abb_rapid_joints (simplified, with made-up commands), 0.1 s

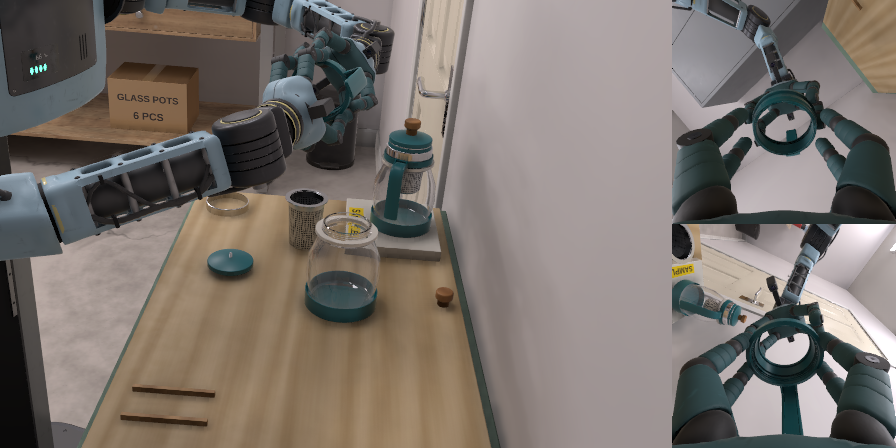R joints 55 39 -55 95 142 -47 -95, 501 23 1181, 0 100 0, -38 0 92, 65, tips 19 -40 130, 19 42 131, -19 43 131, -19 -40 131. L joints 77 56 -83 95 -5 51 44, 499 58 1182, 0 -100 0, 66 0 -75, 75, tips 19 46 131, 19 -45 131, -19 -45 131, -19 45 131. Torso joints 756. Base. Camera 791 -871 1474, -24 86 -46, 95 31 7
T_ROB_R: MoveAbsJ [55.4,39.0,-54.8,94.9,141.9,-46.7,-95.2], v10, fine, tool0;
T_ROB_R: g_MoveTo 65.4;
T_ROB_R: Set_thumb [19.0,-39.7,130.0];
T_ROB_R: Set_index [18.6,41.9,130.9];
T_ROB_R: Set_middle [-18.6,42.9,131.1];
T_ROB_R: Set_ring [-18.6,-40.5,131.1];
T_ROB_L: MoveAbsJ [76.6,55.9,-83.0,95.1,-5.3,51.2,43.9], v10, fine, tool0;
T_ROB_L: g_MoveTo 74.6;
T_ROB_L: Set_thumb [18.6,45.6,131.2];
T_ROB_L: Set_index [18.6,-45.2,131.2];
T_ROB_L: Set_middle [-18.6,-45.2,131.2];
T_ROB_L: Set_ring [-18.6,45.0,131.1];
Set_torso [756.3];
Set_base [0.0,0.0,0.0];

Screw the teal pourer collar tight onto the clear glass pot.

T_ROB_R: g_MoveTo 50.2;
T_ROB_R: Set_thumb [18.0,2.6,116.0];
T_ROB_R: Set_index [21.6,-21.1,97.9];
T_ROB_R: Set_middle [-15.6,-20.1,99.1];
T_ROB_R: Set_ring [-15.6,19.5,101.1];
T_ROB_L: MoveAbsJ [76.6,55.1,-83.0,95.4,-5.5,49.9,44.1], v60, fine, tool0;
T_ROB_L: g_MoveTo 75.1;
T_ROB_L: Set_thumb [18.6,46.3,131.1];
T_ROB_L: Set_index [18.6,-45.1,131.0];
T_ROB_L: Set_middle [-18.6,-45.1,131.0];
T_ROB_L: Set_ring [-18.6,45.1,131.0];
Set_base [0.0,-0.1,0.0];
